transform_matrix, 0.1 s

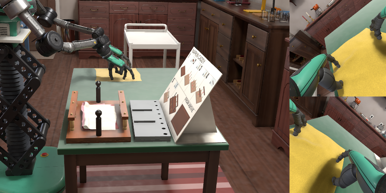R 499 44 775, -1 4 -100, 100 -1 -1, 74, tips 11 17 124, 21 81 125, 4 132 118, -10 38 59, -21 37 55. L 503 240 775, 0 -5 -100, -100 0 0, 69, tips 10 -18 124, 21 -73 126, 4 -131 118, -10 -38 58, -21 -37 55. Base. Camera 371 -1967 1406, 13 93 -34, 99 -13 3
right matrix: 0.010 1.000 -0.007 0.499 0.999 -0.010 0.038 0.044 0.038 -0.008 -0.999 0.775; gripper: 0.074; thumb: 0.011 0.017 0.124; index: 0.021 0.081 0.125; middle: 0.004 0.132 0.118; ring: -0.010 0.038 0.059; little: -0.021 0.037 0.055
left matrix: -0.003 -1.000 -0.002 0.503 -0.999 0.003 -0.049 0.240 0.049 0.002 -0.999 0.775; gripper: 0.069; thumb: 0.010 -0.018 0.124; index: 0.021 -0.073 0.126; middle: 0.004 -0.131 0.118; ring: -0.010 -0.038 0.058; little: -0.021 -0.037 0.055
base: 0.000 0.000 0.000

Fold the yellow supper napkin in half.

right matrix: 0.010 1.000 -0.010 0.500 0.999 -0.009 0.036 0.043 0.036 -0.010 -0.999 0.772; gripper: 0.069; thumb: 0.012 0.018 0.124; index: 0.022 0.073 0.127
left matrix: -0.004 -1.000 -0.015 0.501 -0.999 0.004 -0.048 0.240 0.048 0.015 -0.999 0.771; gripper: 0.066; thumb: 0.009 -0.018 0.124; index: 0.021 -0.067 0.125; ring: -0.010 -0.038 0.059; little: -0.020 -0.037 0.055
